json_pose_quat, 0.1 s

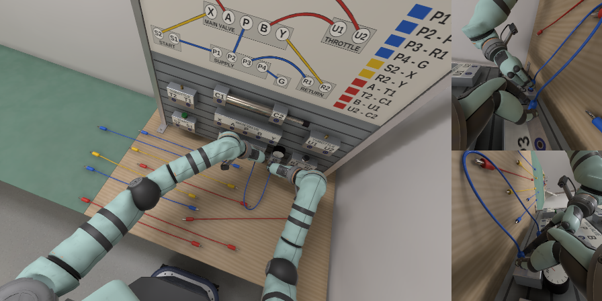R 684 -186 65, 57 8 -81, 1 100 10, 2, tips 14 29 105, 13 51 106, 6 38 53. L 690 -112 90, 53 -8 -84, 0 100 -10, 3, tips 14 -27 104, 14 -49 105, 6 -38 53. Base. Camera 256 -41 809, 50 7 -86, 31 -94 11
{"right": {"position": [0.684, -0.186, 0.065], "rotation": [0.301, 0.018, 0.952, 0.046], "gripper": 0.002, "thumb": [0.014, 0.029, 0.105], "index": [0.013, 0.051, 0.106], "middle": [0.006, 0.038, 0.053]}, "left": {"position": [0.690, -0.112, 0.090], "rotation": [0.277, -0.014, 0.960, -0.046], "gripper": 0.003, "thumb": [0.014, -0.027, 0.104], "index": [0.014, -0.049, 0.105], "middle": [0.006, -0.038, 0.053]}, "base": [0.000, 0.000, 0.000]}

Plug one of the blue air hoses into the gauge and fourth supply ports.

{"right": {"position": [0.676, -0.185, 0.062], "gripper": 0.003, "thumb": [0.014, 0.028, 0.105], "index": [0.013, 0.052, 0.106], "middle": [0.005, 0.038, 0.054]}, "left": {"position": [0.680, -0.110, 0.087], "rotation": [0.276, -0.015, 0.960, -0.045], "gripper": 0.004, "thumb": [0.013, -0.027, 0.104]}}
